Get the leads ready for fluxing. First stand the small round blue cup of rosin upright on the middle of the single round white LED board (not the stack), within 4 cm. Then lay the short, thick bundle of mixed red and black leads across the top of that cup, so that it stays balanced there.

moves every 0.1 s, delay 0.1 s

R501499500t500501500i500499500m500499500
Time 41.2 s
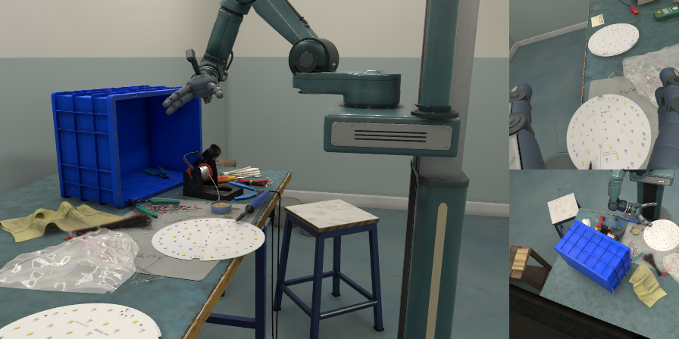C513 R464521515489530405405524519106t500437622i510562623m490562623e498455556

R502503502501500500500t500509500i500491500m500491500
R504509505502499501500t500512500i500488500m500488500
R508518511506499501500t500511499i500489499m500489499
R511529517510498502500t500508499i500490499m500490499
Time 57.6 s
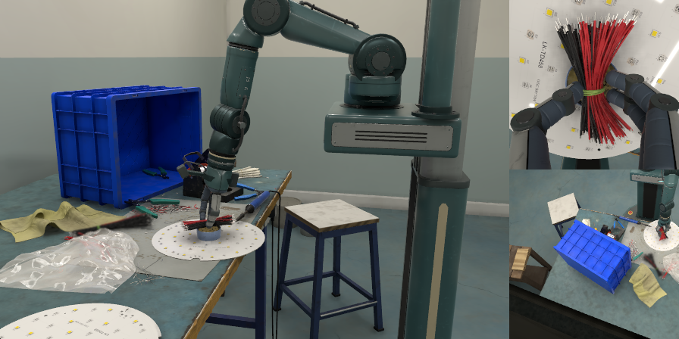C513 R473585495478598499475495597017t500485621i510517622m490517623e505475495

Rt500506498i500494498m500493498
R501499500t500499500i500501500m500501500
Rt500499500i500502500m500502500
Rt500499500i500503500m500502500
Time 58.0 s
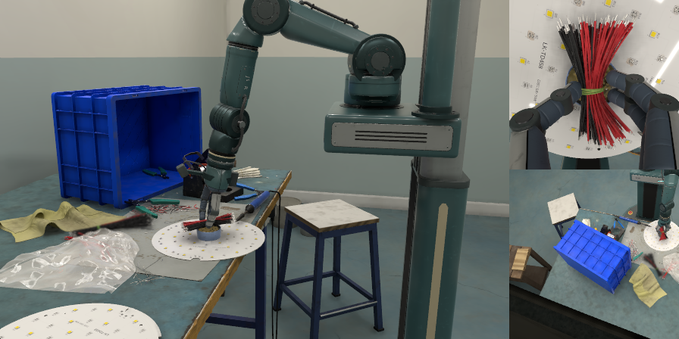C513 R473584495478598499475495597021t500483621i510517623m490519623e505475495

hold
Rt500498500
Rt500497500i500501500m500501500
R501498501t500494501i500504501m500504500
R501493501t500487501i500512501m500511500
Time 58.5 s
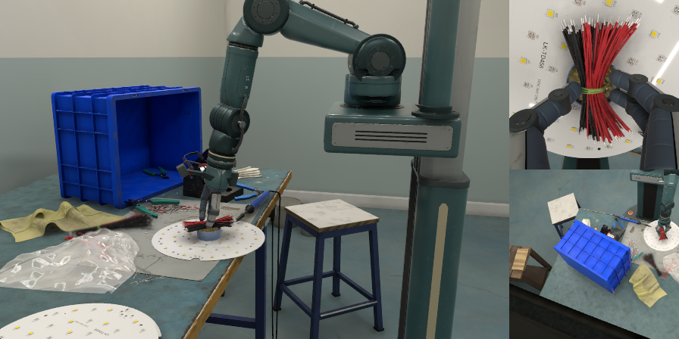C513 R473584495478598499475495597024t500481621i510520623m490520623e505475495

R501487501t500488501
R502477501499497503500i500508500
R505469502497495507500t500496500
R512467504495492510500m500502500
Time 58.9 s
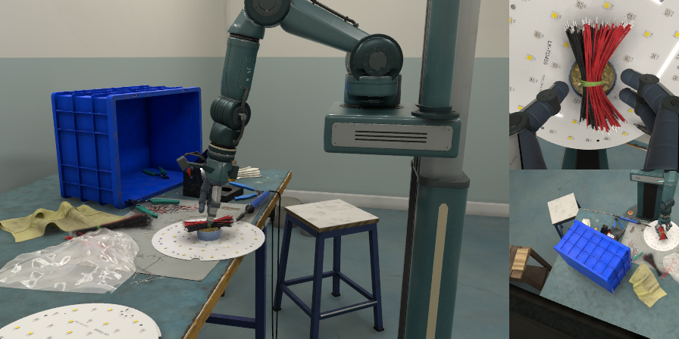C513 R474579495477597498473495596046t500469622i510530624m490530623e507469495

R517470506494491512500
R519474507493490512500e521480517
R520476507493491511500
R515481505494493508500
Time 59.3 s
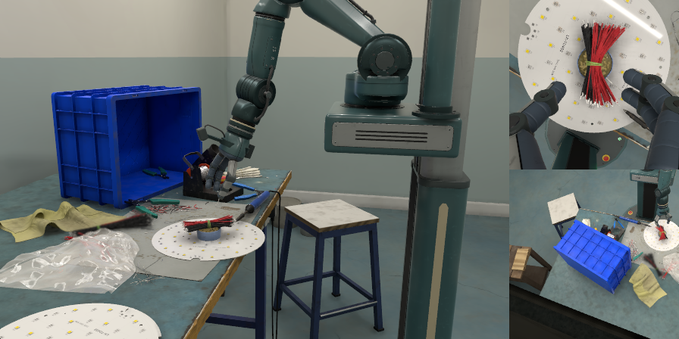C513 R480565496462591486462498592049t500468622i510532623m490531623e519459501

R511487503496496504500
R506493502498498502500
hold
R500500501500500500500
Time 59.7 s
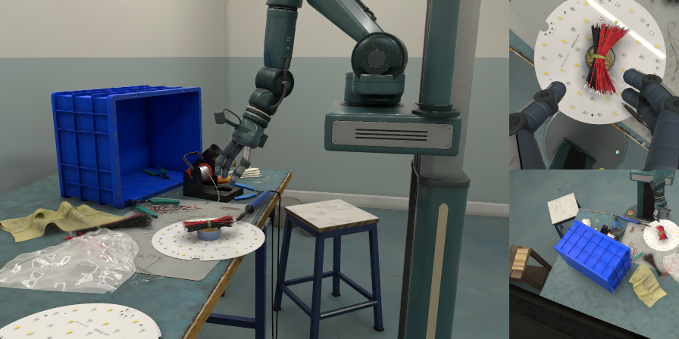C513 R485559497455587478455500589049t500468622i510532623m490531623e523454505

hold
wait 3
R500500502
hold
hold
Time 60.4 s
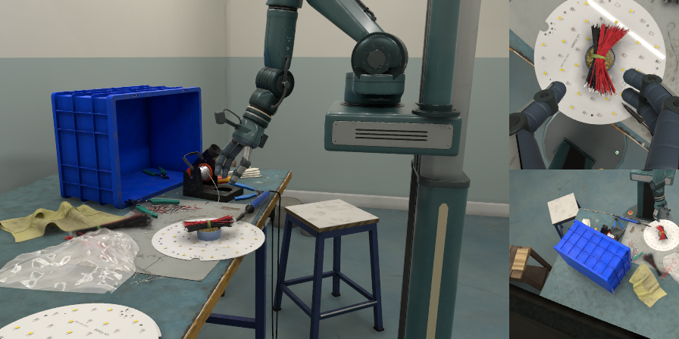C513 R484559498455587478455500589049t500468622i510532623m490531623e523454505

hold
hold
hold
hold
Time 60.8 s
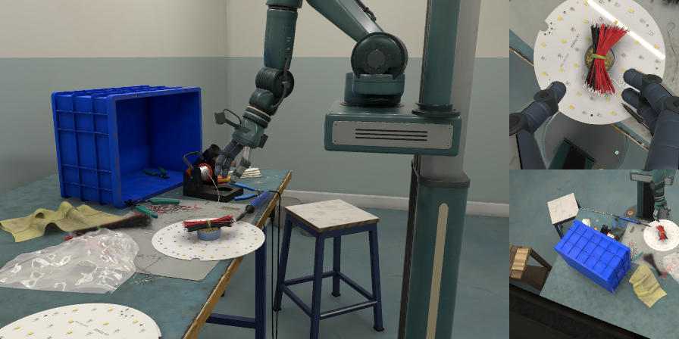C513 R484559498455587478455500589049t500468622i510532623m490531623e523454506

hold
hold
hold
hold
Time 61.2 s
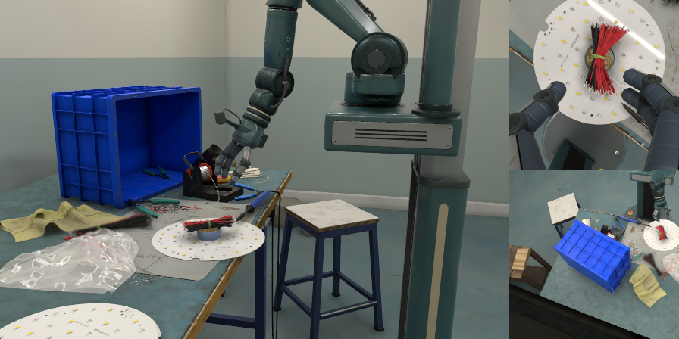C513 R484559498455587478455500589049t500468622i510532623m490531623e523454506

done
